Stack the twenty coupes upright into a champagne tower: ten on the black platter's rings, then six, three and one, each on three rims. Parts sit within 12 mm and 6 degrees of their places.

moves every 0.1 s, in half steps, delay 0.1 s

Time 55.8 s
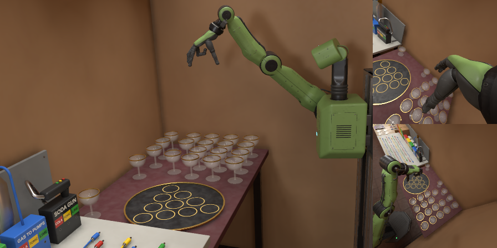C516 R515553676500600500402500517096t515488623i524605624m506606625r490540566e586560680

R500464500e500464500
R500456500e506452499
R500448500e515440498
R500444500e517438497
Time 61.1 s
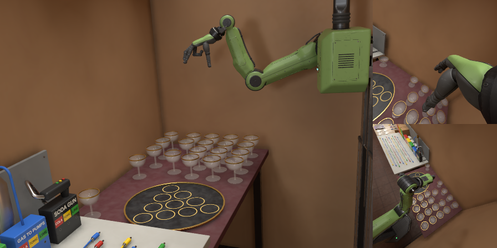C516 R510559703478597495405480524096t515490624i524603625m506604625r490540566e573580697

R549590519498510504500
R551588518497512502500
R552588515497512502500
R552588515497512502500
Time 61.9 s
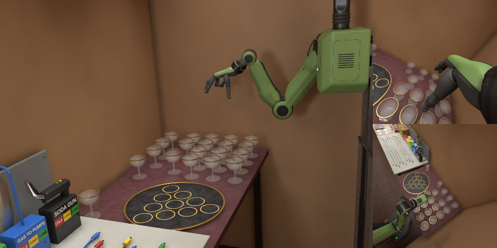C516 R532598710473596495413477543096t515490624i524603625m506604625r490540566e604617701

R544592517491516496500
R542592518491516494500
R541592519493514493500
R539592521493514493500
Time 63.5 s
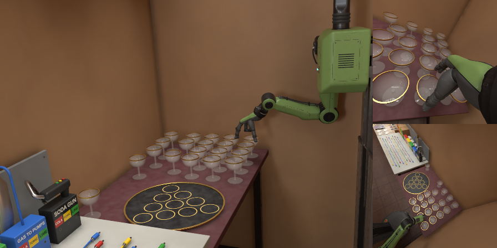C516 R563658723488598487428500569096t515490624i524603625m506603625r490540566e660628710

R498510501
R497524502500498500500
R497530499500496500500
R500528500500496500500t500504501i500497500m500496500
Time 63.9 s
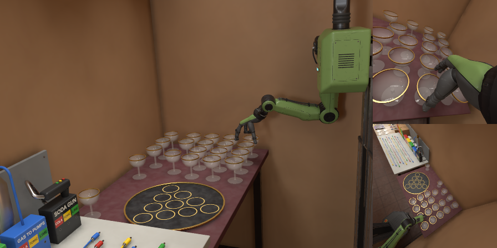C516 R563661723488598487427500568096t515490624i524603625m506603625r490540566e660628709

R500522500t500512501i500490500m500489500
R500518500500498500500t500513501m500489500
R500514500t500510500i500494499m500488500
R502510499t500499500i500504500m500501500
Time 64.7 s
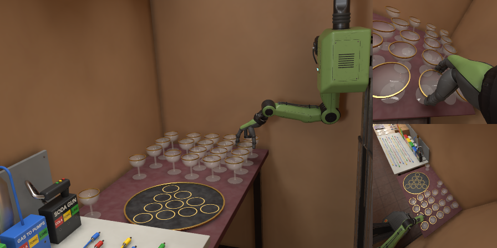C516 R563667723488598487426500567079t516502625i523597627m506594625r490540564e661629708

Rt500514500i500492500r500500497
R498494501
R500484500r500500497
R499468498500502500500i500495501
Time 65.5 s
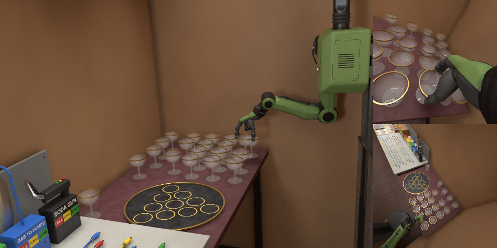C516 R563655723488598488428500570077t515502625i524595626m506593625r490541558e659628710

R475406483
R460422471499490498500
R446442463499482498500r500501499
R434466454500474500500
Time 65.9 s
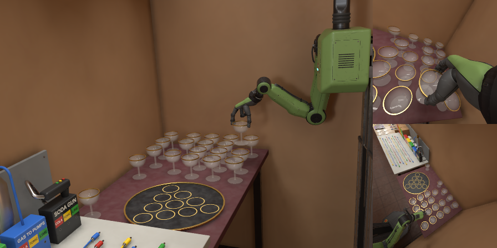C516 R556636718488598487426500568077t515502625i524595626m506593625r490542556e645629709

R427486451500470500500
R434502454500472500500
R445510461500478500500
R463512471500484500500
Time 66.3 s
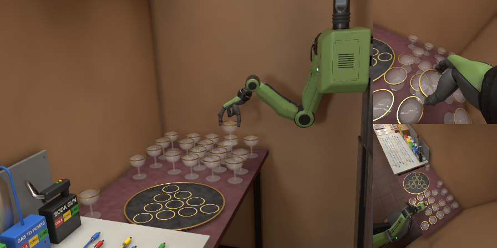C516 R542634708492599485414501551077t515502625i524595626m506593625r490543556e629628699

R478506483499490503500
R490502492
hold
hold
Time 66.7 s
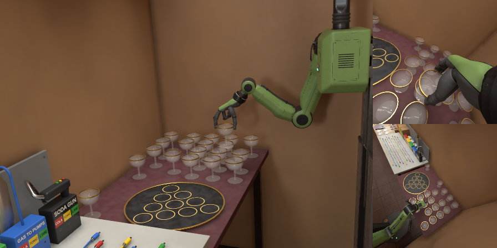C516 R537636705492598485411500546077t515502625i524595626m506593625r490543556e625628695

hold
B500500503
B500500513
B499500528
R499500498 B498500543
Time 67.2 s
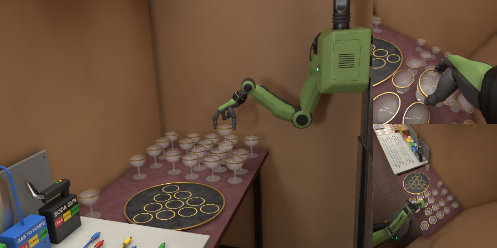C516 R536635702492598484410500544077t515502625i524595626m506593625r490543556e624628694

B498500554
B498500563
R499498498 B498500570
B498500573
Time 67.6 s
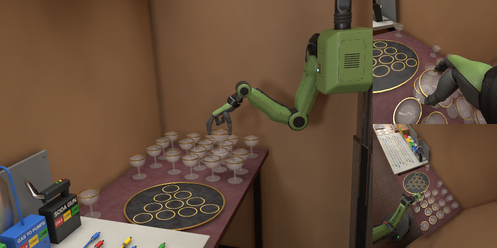C516 R528636680495598483404500528077t515502625i524595626m506593625r490543556e617628688

B498500573
Rt502514501m500491500 B498500570
B498500565
B498500555
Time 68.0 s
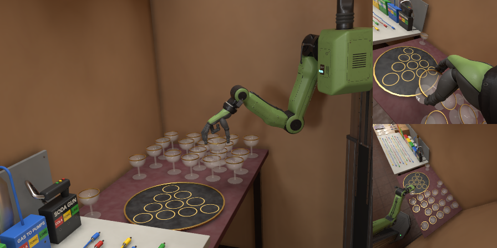C516 R523636650499598482400500507077t516502625i524595626m506593625r490543556e609628677

B498500544
B499500531
R501500502t499514501 B499500517
R502500503
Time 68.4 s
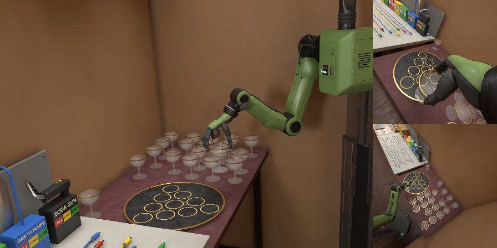C516 R524635634501598482400500495077t517502625i524595626m506593625r490543556e605628670

hold
hold
hold
R499500498
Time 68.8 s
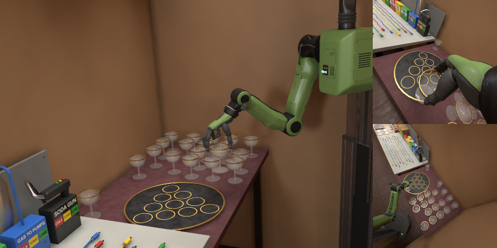C516 R524636634501598483400500495077t516502625i524595626m506593625r490543556e605628669

hold
R500498500
hold
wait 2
R497504495500498500500
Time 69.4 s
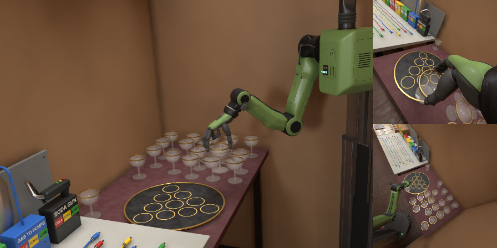C516 R524636634501598483400500495077t516502625i524595626m506593625r490543556e605628669

R495508489500496500500
R492516479500494500500
R484526467500490500500
R476542451500486500500
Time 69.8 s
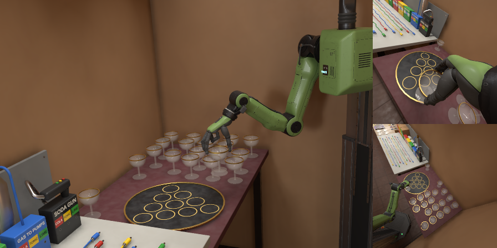C516 R523638631502598483400500491077t516502625i524595626m506593625r490543556e605627668

R469554439500482500500
R467560433500482500500
R466560431498484501500
R471552438498486501500
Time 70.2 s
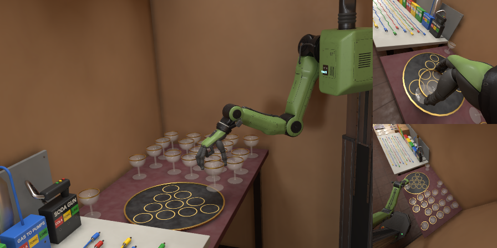C516 R516650618504598483402501479077t516502625i524595626m506593625r490543556e603626660

R476542451499488503500
R483528466
R492516479500496500500
R496506490
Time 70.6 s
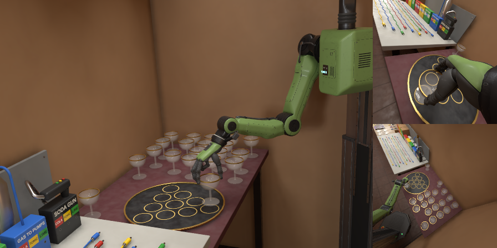C516 R511659608505598483404500472077t516502625i524595626m506593625r490543556e599623654

hold
hold
hold
R500508500
R500516500501498502500
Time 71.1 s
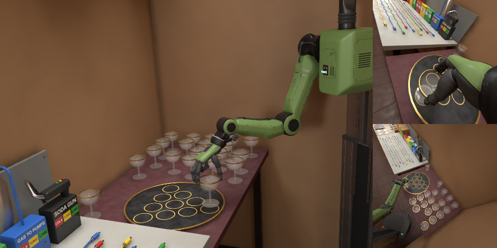C516 R511659607505599484404500471077t516502625i524595626m506593625r490543556e598622653

R500520500
R500518500
R501516502
R501512502
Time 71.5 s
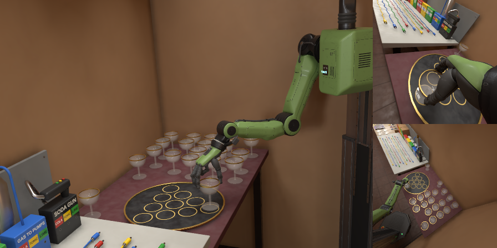C516 R511663607504599484405500470077t516502625i524595626m506593625r490543556e598622653

R500508500
R500504500t499510500i500495501m500494500
R500502500500500500500t500503500i500498500m500498500
R500502500t500499500i500501500m500501500
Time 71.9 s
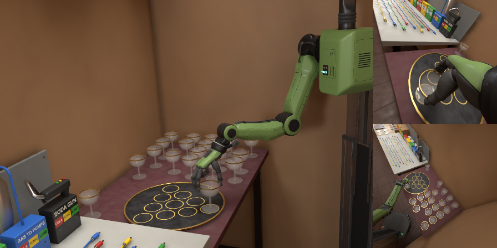C516 R511665607504599484404500470077t516502625i524595626m506593625r490543556e599622653

Rt501498501i500503500m500502500
Rm500502500
hold
hold
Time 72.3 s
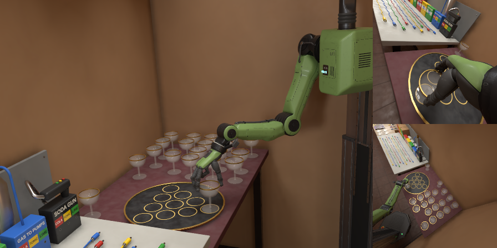C516 R511665607504599484404500470083t516499626i524598626m506595625r490543556e599622653

R500492500
R500482500
R500464500
R503450501t500498500m500502500
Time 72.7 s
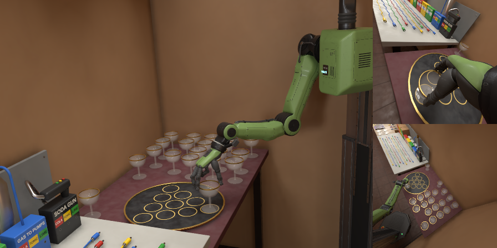C516 R511664608504599484404500470083t516499626i524598626m506596625r490543556e598622653

R507440512i500501500m500504500r500500501
R514442526502502499500t499496499i500502500m500505500r500499505
R525462551506502501500t499496499r500497506
R536484572511502503500r500497507
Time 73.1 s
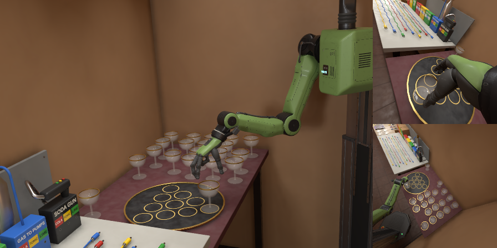C516 R512652610504599485404500471088t516497626i524599626m506599625r490542557e599623654

R545502587514502503500t500498499i500501499r500499505
R549512594517502504500t500499500r500500504
R549516597517504504500t500499500
R549516597517506504500i500501500
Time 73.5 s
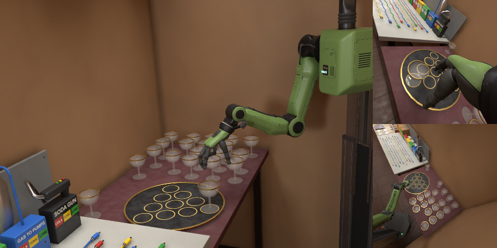C516 R521651628501600494404500472092t515494625i524600625m506601625r490540565e607628665

R549516597517506504500
R549516597517506504500
R549516597515506502500
R548516595515508502500
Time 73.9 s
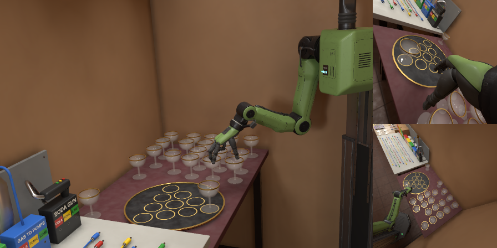C516 R532654650498600506403499477093t515493625i524601625m506601625r490540566e619631683

R541514585515506502500
R532510570513504501500
R522508550507506500500
R514506529503508501500
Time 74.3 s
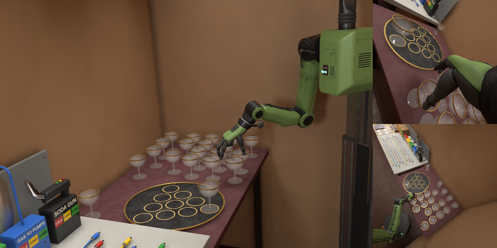C516 R541657668497599516402500481093t515493625i524601625m506601625r490540566e628628702

R506502513
hold
hold
hold
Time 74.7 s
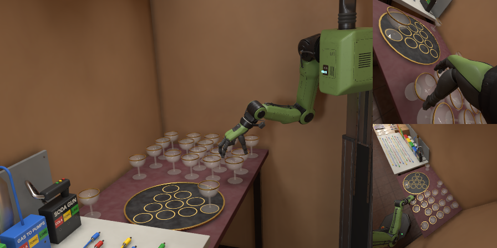C516 R543658672497599517401500484093t515493625i524601625m506601625r490540566e629626707

R500512500500498500500
R500526500500496500500
R500530500
R500528500500496500500t500503500i500496500m500496500
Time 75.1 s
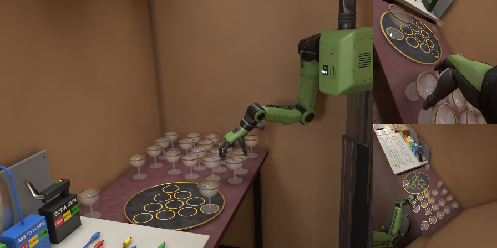C516 R543662672497598517402500482093t515493625i524601625m506601625r490540566e630626706

R502524499t500511500i500488500m500488500
R502520499500498500500i500489500m500488500
R500514500500498500500t500509500i500491500m500495500
R500510500t500504501i500501500m500499500
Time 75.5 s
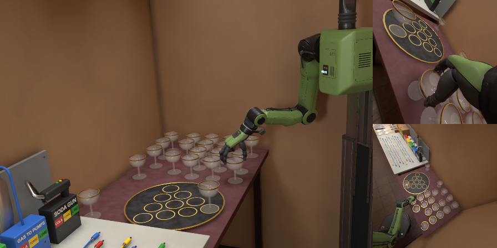C516 R543666672496599517402500480079t515498624i524592625m506593625r490540566e632626706

Rt501511502i499499501m500496500r500500498
Rt502517502i499495501m500493500r500500497
Ri499493501
Rt501516500i499491500m500490499r500500497
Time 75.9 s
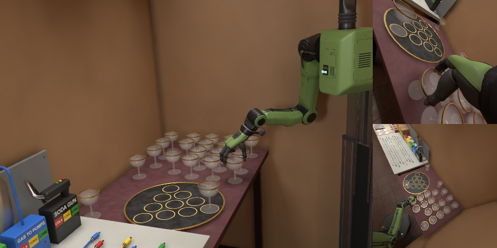C516 R543667672496599517402500480078t515501625i524593626m506594625r490540563e632626706

R500500500r500500497
R500494500
R500484500500502500500r500501497
R497466499500504500500
R492452495500506500500
